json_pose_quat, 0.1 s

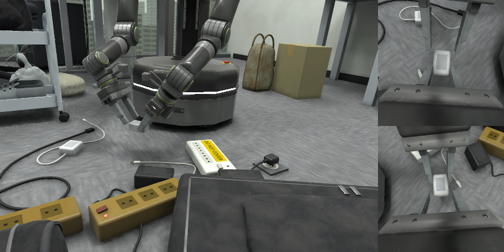R 474 -66 125, 5 58 -82, 100 -9 0, 54. L 480 -9 107, -5 -57 -82, -100 9 0, 39. Camera 1262 321 433, -91 -21 -36, -24 97 5
{"right": {"position": [0.474, -0.066, 0.125], "rotation": [0.205, -0.703, -0.644, -0.224], "gripper": 0.054}, "left": {"position": [0.480, -0.009, 0.107], "rotation": [0.222, 0.645, -0.703, 0.202], "gripper": 0.039}}

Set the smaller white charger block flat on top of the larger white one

{"right": {"position": [0.475, -0.056, 0.112], "rotation": [0.203, -0.703, -0.644, -0.224]}, "left": {"gripper": 0.028}}
